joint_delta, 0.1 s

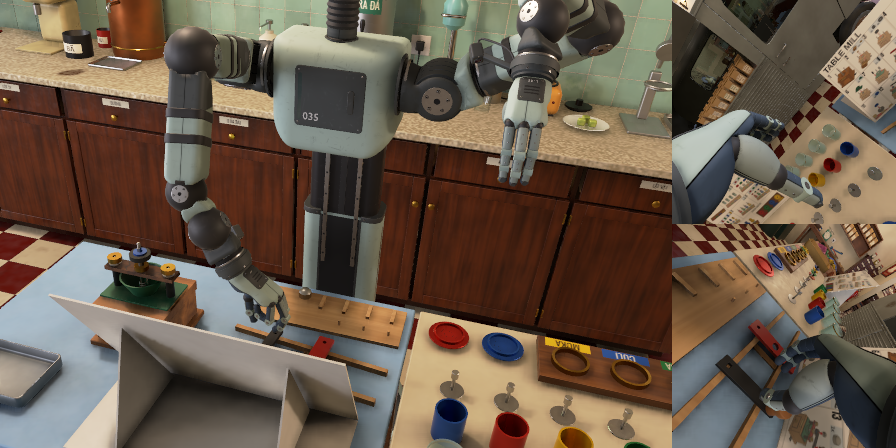R joints 113 -6 5 93 -34 -9 -67, 465 -11 83, -1 0 -100, 11 99 0, 33, tips 13 17 104, 20 62 105, 6 62 105, -8 34 55. L joints 170 61 47 110 79 -17 -47, 438 344 445, 0 0 -100, -100 0 0, 81, tips 13 10 103, 18 -89 104, 3 -89 105, -11 -90 102. Torso joints 814. Base. Camera 1241 282 776, -84 -19 -51, -25 97 6

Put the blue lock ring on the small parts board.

R500500500500500500500503t500493502i499508502m499491494r500500500 L501501500501500500500500 B500500500
